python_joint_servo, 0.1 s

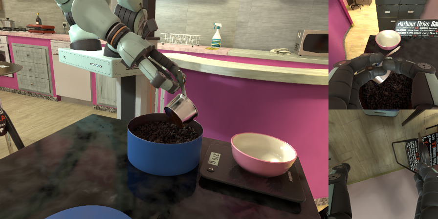R joints -31 57 -7 65 -36 80 -80, 659 61 977, 0 0 -100, 0 100 0, 152, tips 0 -92 177, 15 90 178, -15 90 178. L joints 21 29 -21 112 117 -70 76, 327 729 939, -41 71 -58, 87 50 0, 0, tips 0 9 157, 15 -8 161, -15 -2 157. Torso joints 508. Camera 759 1061 1074, -71 -62 -33, -67 74 6
right.servo_j([-0.546, 0.992, -0.114, 1.138, -0.633, 1.404, -1.389])
right.gripper.move(0.152)
right.move_thumb(0.000, -0.092, 0.177)
right.move_index(0.015, 0.090, 0.178)
right.move_middle(-0.015, 0.090, 0.178)
left.servo_j([0.367, 0.514, -0.373, 1.951, 2.044, -1.220, 1.325])
left.gripper.move(0.000)
left.move_thumb(0.000, 0.009, 0.157)
left.move_index(0.015, -0.008, 0.161)
left.move_middle(-0.015, -0.002, 0.157)
torso.move(0.508)

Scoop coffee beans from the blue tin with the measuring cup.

right.servo_j([-0.543, 0.993, -0.114, 1.138, -0.632, 1.403, -1.391])
left.servo_j([0.346, 0.523, -0.384, 1.956, 2.045, -1.245, 1.352])
left.move_thumb(0.000, 0.000, 0.152)
left.move_index(0.015, 0.004, 0.153)
left.move_middle(-0.015, 0.003, 0.155)
